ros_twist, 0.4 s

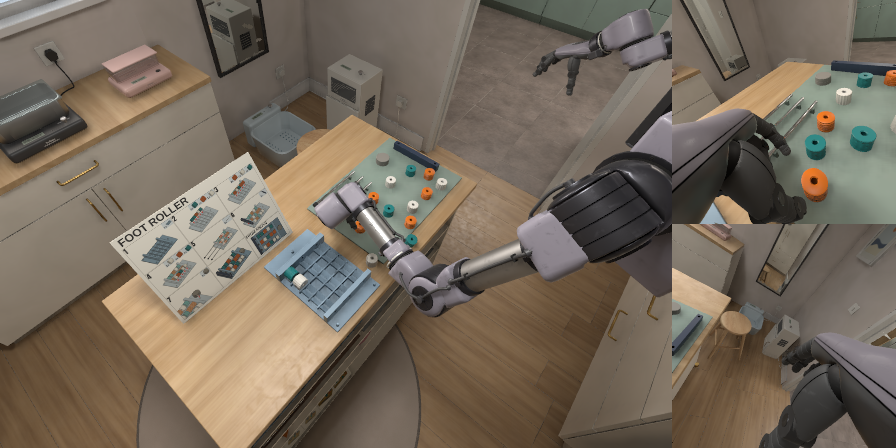R 487 -386 1201, 0 0 -100, 100 0 0, 96, tips 15 -12 123, 26 105 124, 5 106 125, -16 106 122, -40 102 103. L 528 297 926, -14 -34 -93, -97 25 5, 33, tips 15 -13 125, 23 -80 126, 5 -43 74, -11 -41 66, -27 -38 59. Base. Camera -32 679 1837, 50 -29 -81, -50 -86 0

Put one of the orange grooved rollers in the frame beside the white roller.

right_twist: {linear: {x: 0.000, y: 0.000, z: 0.000}, angular: {x: 0.00, y: 0.00, z: 0.00}}
right_gripper: {position: 0.096}
right_thumb: {thumb_x: 0.000, thumb_y: 0.000, thumb_z: 0.000}
right_index: {index_x: 0.000, index_y: 0.000, index_z: 0.000}
right_middle: {middle_x: 0.000, middle_y: 0.000, middle_z: 0.000}
right_ring: {ring_x: 0.000, ring_y: 0.000, ring_z: 0.000}
right_little: {little_x: 0.000, little_y: 0.000, little_z: 0.000}
left_twist: {linear: {x: -0.011, y: -0.025, z: -0.026}, angular: {x: -0.01, y: 0.01, z: 0.00}}
left_gripper: {position: 0.034}
left_thumb: {thumb_x: 0.000, thumb_y: 0.000, thumb_z: 0.000}
left_index: {index_x: 0.000, index_y: 0.000, index_z: 0.000}
left_middle: {middle_x: 0.000, middle_y: 0.000, middle_z: 0.000}
left_ring: {ring_x: 0.000, ring_y: 0.000, ring_z: 0.000}
left_little: {little_x: 0.000, little_y: 0.000, little_z: 0.000}
cmd_vel: {linear: {x: 0.000, y: 0.000}, angular: {z: 0.000}}
